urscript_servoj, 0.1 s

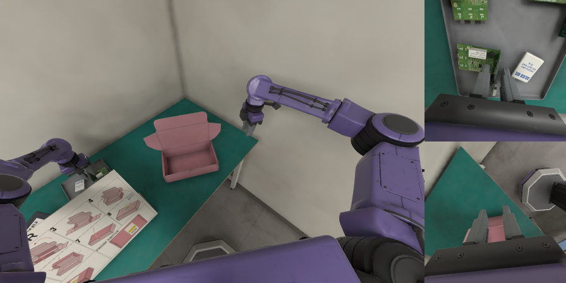R joints 97 47 81 89 -52 -104 -22, 556 -241 1032, 0 0 -100, -99 -10 0, 29. L joints 89 41 30 39 -18 -66 32, 565 539 834, 0 0 -100, -55 83 0, 23. Torso joints 826. Base. Head -9 52. Camera 125 -12 1535, 61 -10 -78, -16 -99 0
servoj([1.6898, 0.8285, 1.4109, 1.5595, -0.9154, -1.8127, -0.3839]) # right
rq_move(176) # right
servoj([1.5476, 0.7169, 0.5223, 0.6770, -0.3154, -1.1460, 0.5565]) # left
rq_move(192) # left
set_torso([0.826])
set_base([0.000, 0.000, 0.0000])
set_head([-0.1603, 0.9024])

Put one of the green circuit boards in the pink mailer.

rq_move(255) # left
set_base([0.000, 0.000, -0.0002])
